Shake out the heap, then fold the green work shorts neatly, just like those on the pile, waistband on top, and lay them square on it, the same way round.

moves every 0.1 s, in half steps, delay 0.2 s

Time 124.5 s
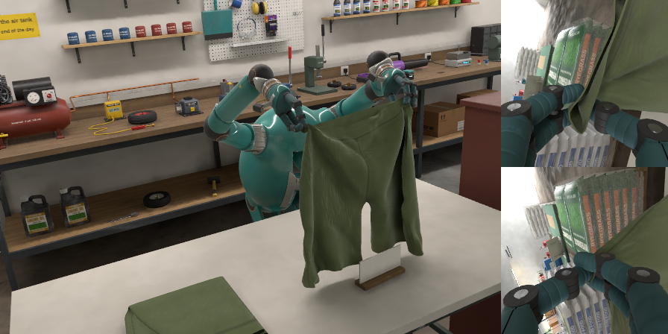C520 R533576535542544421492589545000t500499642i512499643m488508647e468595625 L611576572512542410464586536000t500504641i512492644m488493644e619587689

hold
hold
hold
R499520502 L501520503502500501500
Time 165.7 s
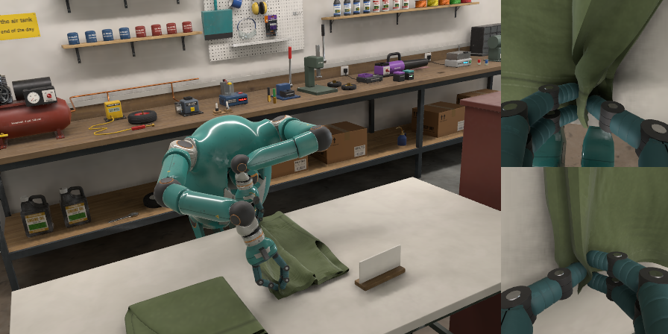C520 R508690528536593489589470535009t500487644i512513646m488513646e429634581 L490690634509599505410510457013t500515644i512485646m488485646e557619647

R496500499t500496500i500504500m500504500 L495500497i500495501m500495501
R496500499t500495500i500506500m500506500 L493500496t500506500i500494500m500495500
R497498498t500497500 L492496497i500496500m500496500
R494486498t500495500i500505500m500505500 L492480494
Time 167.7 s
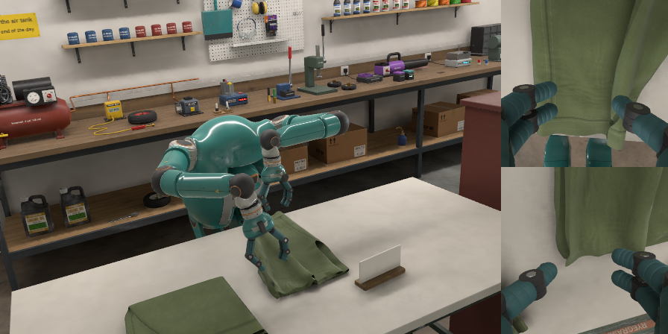C520 R506672534527596491589479540052t500465645i512534647m488534647e429624581 L519665614502600498411500454052t500536645i512466647m488466647e577610661

R518488527502494508500t500499500m500501500 L578494459496498502500t500502500
R520488528500496507500i500501500 L572498461496498499500
R522490529500496507500t500498500i500502500m500502500 L565500464497498498500i500499500m500499500
R522492532502496508500 L563500463498498496500i500499500m500499500e506498506
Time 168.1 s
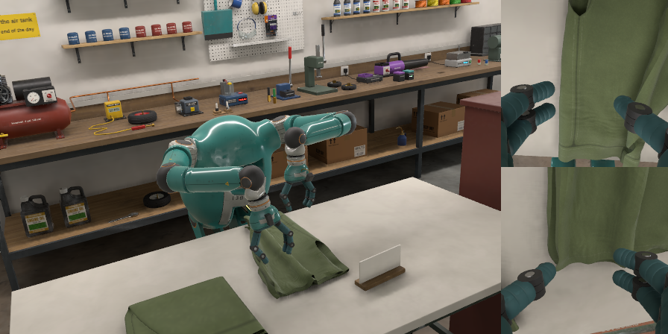C520 R510669540521597492589485543054t500464645i512535647m488535647e434621582 L536664605500600495412497453056t500537645i512464647m488464647e583611665

R524490533500496507500m500502500 L563500463498498496500t500501500i500498500m500498500e502496504
R527492535499496509500t500499500 L563500463497498498500
R529490536499496509500t500499500i500501500 L562500465497498498500t500501500
R529496539502496508500m500501500 L563504463498496496500t500501500
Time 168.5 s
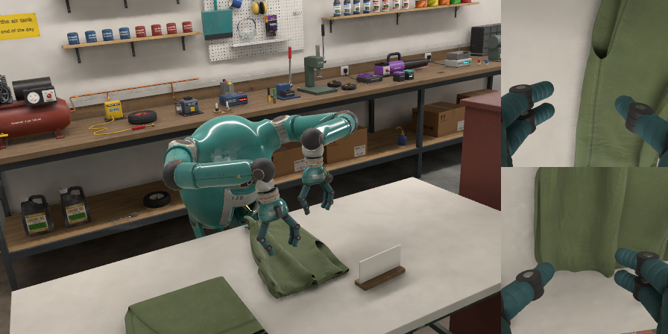C520 R515667547515599492588490546057t500462645i512536647m488537646e439619582 L550663597501600493412498452058t500538645i512463647m488463647e584611666

R532494538502496508500t500498500i500502500m500502500 L562500462t500501500i500499500m500499500
R533496541502496508500 L559500462498498496500t500501500
R534496542500496507500i500502500e539486510 L561500464498498496500t500502500i500499500m500499500
R535498545499494509500t500499500 L561500464498498496500t500501500i500499500m500499500
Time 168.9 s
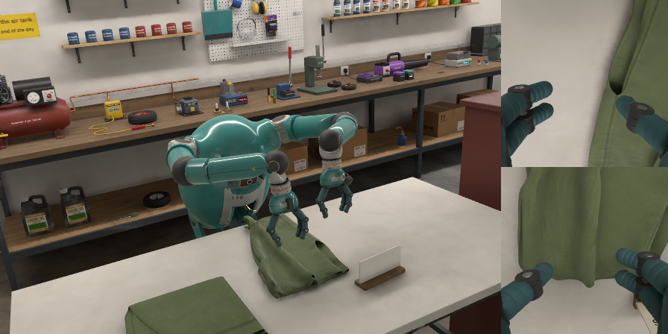C520 R522666556509599494587495549060t500461645i512538647m488538646e447618584 L564664589503600492413499450059t500539645i512462646m488462647e583613664

R534498542500496507500 L555500465498496496500
R521498526501498506500 L534498477
L512500493498500499500
R500500500
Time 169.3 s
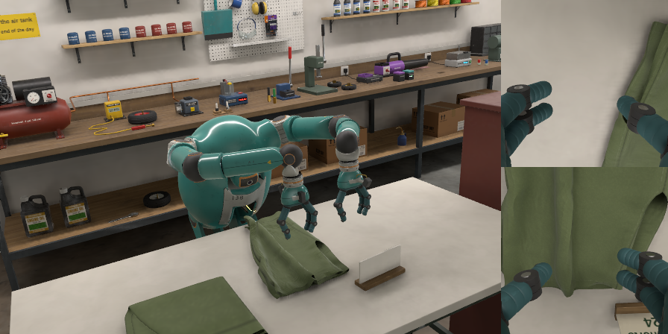C520 R528666564504600494586500551061t500460645i512539647m488538646e454616586 L574664582505600492414500448061t500540645i512462646m488462647e579614661

hold
R496502502501500498500 L493502500
R477508513503500495500t500507500i500495500m500495500 L457510507499502504500t500493500i500505500m500505500
R453514524504502493500t500503500i500497500m500497500 L418518518499504509500t500497500i500503500m500503500
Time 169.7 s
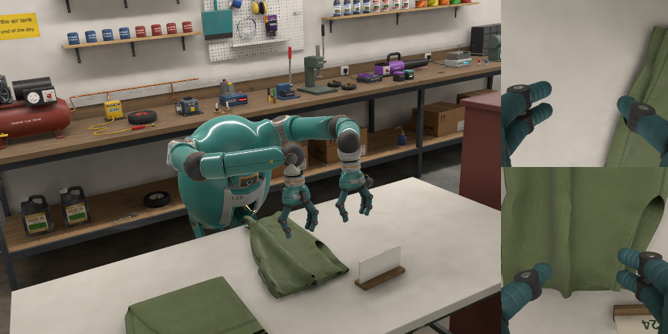C520 R528666564503600494586500551061t500460645i512539647m488538646e454616586 L574664582505599491414500449061t500540645i512462646m488462647e579614661

R442516529506504494500t500505500i500495500m500495500 L405520520501504510500i500501500m500501500
R445516528507504493500t500508499i500494499m500494499 L407520520501502510500t500491498i500507499m500507499
R451518527507502493500t500503500i500497500m500497500 L411522518499504512500t500497500i500503500m500503500
R452520525509502494500t500505500i500496500m500496500 L417522519499504512500t500496500i500505500m500505500
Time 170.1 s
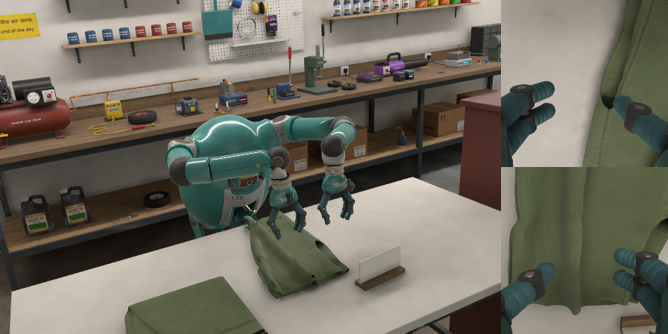C520 R517669570509600498587494549050t500466645i512534647m488533646e439619582 L555668586499600490413494451052t500535645i512465646m488465646e580616661

R456520523509504494500t500514497i500488498m500489498e442504497 L424522516499504512500t500497501i500504500m500504500
R459520521507504493500t500505500i500495500m500496500 L431522514499504512500i500505500m500505500
R463520519507502493500t500503501i500496501m500496501 L439522512498504511500t500496500i500504500m500505500
R467520517507502493500t500500501i500499501m500500501 L446524512499504509500t500495500i500504500m500505500
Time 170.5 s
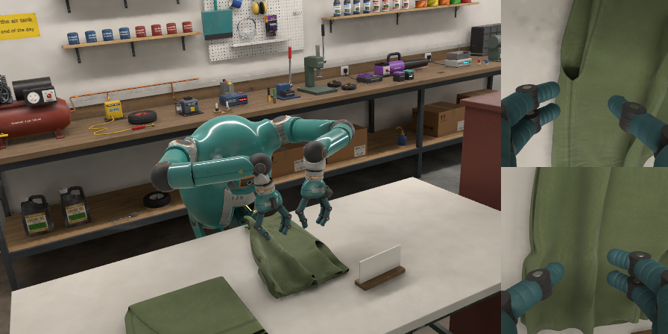C520 R508673575513599502587488547033t500476644i512526646m488526645e429621581 L540672589491599490412488453043t500530645i512470646m488470646e580619661

R475520512506504494500t500512497i500491498m500491498 L456522509501504510500t500495500i500504500m500504500
R480520508506504494500t500505500i500495500m500495500 L464522507499504512500t500495500i500504500m500504500
R485520504507502493500i500496501 L475522505499504512500t500495500i500504500m500504500
R491522503507502493500i500498501m500498501 L486522503499504509500t500495500i500504500m500504500e505512503
